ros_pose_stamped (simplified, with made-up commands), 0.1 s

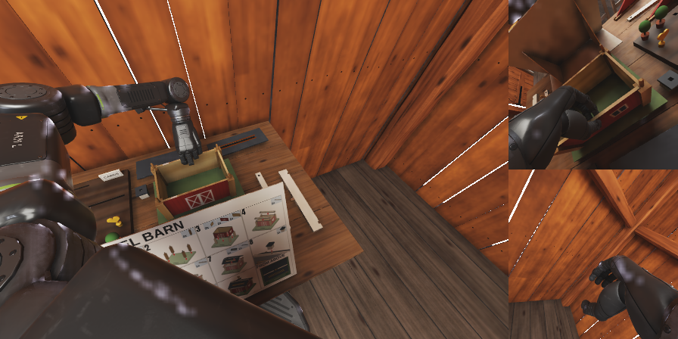R 409 -370 1291, 49 9 -86, 85 15 50, 40, tips 15 20 124, 21 74 125, 4 74 125, -12 75 122, -27 77 109. L 393 417 916, 6 12 -99, 74 66 12, 1, tips 17 -41 124, 22 -57 123, 5 -56 121, -10 -40 66, -22 -39 60. Base. Head 22 51. Camera 66 29 1427, 57 24 -79, 38 -93 0
right_pose: {position: {x: 0.4088, y: -0.3697, z: 1.2907}, orientation: {x: 0.620, y: 0.740, z: 0.200, w: 0.166}}
right_gripper: {position: 0.0397}
right_thumb: {thumb_x: 0.0152, thumb_y: 0.0195, thumb_z: 0.1241}
right_index: {index_x: 0.0210, index_y: 0.0739, index_z: 0.1249}
right_middle: {middle_x: 0.0041, middle_y: 0.0745, middle_z: 0.1251}
right_ring: {ring_x: -0.0124, ring_y: 0.0748, ring_z: 0.1218}
right_little: {little_x: -0.0273, little_y: 0.0773, little_z: 0.1091}
left_pose: {position: {x: 0.3930, y: 0.4168, z: 0.9156}, orientation: {x: 0.407, y: 0.911, z: 0.067, w: 0.002}}
left_gripper: {position: 0.0007}
left_thumb: {thumb_x: 0.0170, thumb_y: -0.0406, thumb_z: 0.1240}
left_index: {index_x: 0.0221, index_y: -0.0567, index_z: 0.1230}
left_middle: {middle_x: 0.0048, middle_y: -0.0558, middle_z: 0.1207}
left_ring: {ring_x: -0.0101, ring_y: -0.0402, ring_z: 0.0663}
left_little: {little_x: -0.0217, little_y: -0.0393, little_z: 0.0600}
base: {forward: 0.0000, left: 0.0000, turn_left: 0.000}
head: {pan: 0.388, tilt: 0.895}

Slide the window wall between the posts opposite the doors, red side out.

right_pose: {position: {x: 0.4088, y: -0.3696, z: 1.2909}, orientation: {x: 0.620, y: 0.740, z: 0.200, w: 0.166}}
right_thumb: {thumb_x: 0.0152, thumb_y: 0.0196, thumb_z: 0.1241}
right_index: {index_x: 0.0209, index_y: 0.0733, index_z: 0.1251}
right_middle: {middle_x: 0.0041, middle_y: 0.0746, middle_z: 0.1252}
right_ring: {ring_x: -0.0124, ring_y: 0.0745, ring_z: 0.1217}
right_little: {little_x: -0.0273, little_y: 0.0772, little_z: 0.1091}
left_pose: {position: {x: 0.3932, y: 0.4167, z: 0.9109}, orientation: {x: 0.407, y: 0.911, z: 0.067, w: 0.003}}
left_gripper: {position: 0.0000}
left_thumb: {thumb_x: 0.0176, thumb_y: -0.0563, thumb_z: 0.1177}
left_index: {index_x: 0.0207, index_y: -0.0497, index_z: 0.1202}
left_middle: {middle_x: 0.0048, middle_y: -0.0496, middle_z: 0.1181}
left_ring: {ring_x: -0.0101, ring_y: -0.0403, ring_z: 0.0667}
left_little: {little_x: -0.0215, little_y: -0.0393, little_z: 0.0601}
base: {forward: -0.0001, left: 0.0001, turn_left: 0.000}
head: {pan: 0.387, tilt: 0.893}
